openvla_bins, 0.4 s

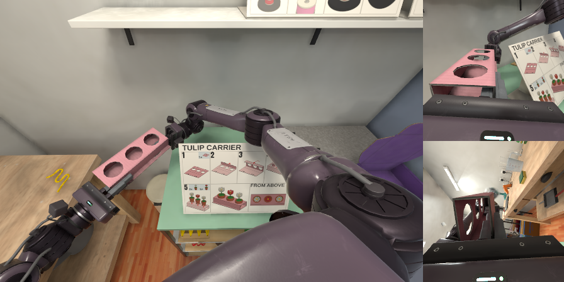R -218 31 581, -69 50 -52, -21 55 81, 3. L -261 110 486, 56 -61 56, 80 56 -19, 3. Base. Head -32 47. Camera 1544, 0 -67 -74

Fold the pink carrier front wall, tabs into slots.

128 128 128 128 128 128 0 117 123 134 128 128 128 0 128 128 128 128 128
